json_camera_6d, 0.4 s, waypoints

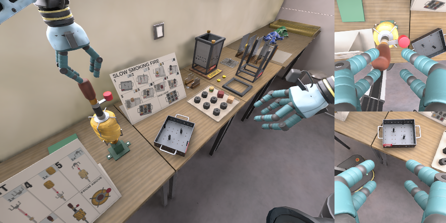R 290 9 428, -54 38 75, 39 -68 63, 45, tips 19 -31 131, 19 31 131, -19 31 131, -19 -31 131. L -246 -115 426, 0 68 73, 78 -46 42, 31, tips 18 24 131, 19 -24 131, -19 -23 131, -19 24 131. Base. Head -13 47. Camera 689, 0 -68 -73
{"right": {"position": [0.290, 0.009, 0.428], "rotation": [-0.746, -0.629, -0.219, 0.386, -0.676, 0.628], "gripper": 0.045, "thumb": [0.019, -0.031, 0.131], "index": [0.019, 0.031, 0.131], "middle": [-0.019, 0.031, 0.131], "ring": [-0.019, -0.031, 0.131]}, "left": {"position": [-0.246, -0.115, 0.426], "rotation": [-0.622, -0.573, 0.533, 0.783, -0.457, 0.422], "gripper": 0.031, "thumb": [0.018, 0.024, 0.131], "index": [0.019, -0.024, 0.131], "middle": [-0.019, -0.023, 0.131], "ring": [-0.019, 0.024, 0.131]}, "base": [0.000, 0.000, 0.000], "head": [-0.219, 0.817]}

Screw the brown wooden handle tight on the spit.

{"right": {"position": [0.290, 0.009, 0.428], "rotation": [-0.747, -0.628, -0.218, 0.386, -0.676, 0.627], "gripper": 0.045, "thumb": [0.019, -0.031, 0.132], "index": [0.019, 0.031, 0.131], "middle": [-0.019, 0.031, 0.131], "ring": [-0.019, -0.032, 0.131]}, "left": {"position": [-0.258, -0.092, 0.430], "rotation": [-0.903, -0.309, 0.298, 0.430, -0.660, 0.616], "gripper": 0.032, "thumb": [0.018, 0.024, 0.131], "index": [0.019, -0.024, 0.131], "middle": [-0.019, -0.023, 0.131], "ring": [-0.019, 0.024, 0.131]}, "base": [0.000, 0.000, 0.000], "head": [-0.219, 0.818]}
